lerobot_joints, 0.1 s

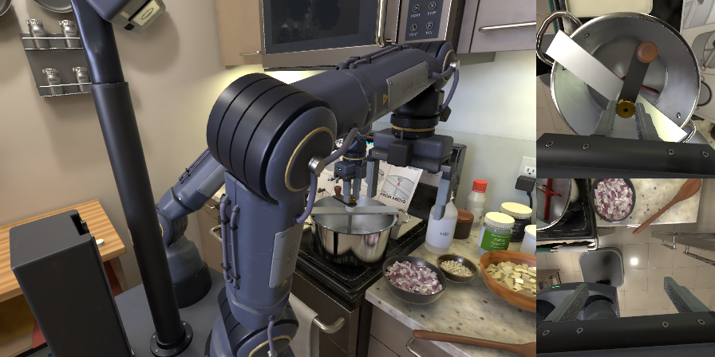R joints 18 -7 22 89 -18 98 1, 331 -299 344, 0 0 -100, 0 -100 0, 110. L joints -45 61 -40 48 16 86 99, 565 -43 183, 0 0 -100, 99 -17 0, 27. Torso joints 570. Base. Camera -145 -499 585, 59 71 -37, 75 -65 -5
{"right_j1.pos": 17.9, "right_j2.pos": -6.9, "right_j3.pos": 21.8, "right_j4.pos": 89.1, "right_j5.pos": -17.6, "right_j6.pos": 98.3, "right_j7.pos": 1.4, "right_grip.pos": 100, "left_j1.pos": -45.3, "left_j2.pos": 61.4, "left_j3.pos": -40.1, "left_j4.pos": 47.6, "left_j5.pos": 15.8, "left_j6.pos": 85.9, "left_j7.pos": 99.0, "left_grip.pos": 24, "t1.pos": 570.2, "forward.pos": 0.0, "left.pos": 0.0, "turn_left.pos": 0.0}

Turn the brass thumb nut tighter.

{"right_j1.pos": 17.9, "right_j2.pos": -6.8, "right_j3.pos": 21.9, "right_j4.pos": 89.0, "right_j5.pos": -17.6, "right_j6.pos": 98.3, "right_j7.pos": 1.4, "right_grip.pos": 100, "left_j1.pos": -43.4, "left_j2.pos": 60.2, "left_j3.pos": -34.2, "left_j4.pos": 48.1, "left_j5.pos": 10.8, "left_j6.pos": 84.9, "left_j7.pos": 72.0, "left_grip.pos": 0, "t1.pos": 569.9, "forward.pos": 0.0, "left.pos": 0.1, "turn_left.pos": 0.0}
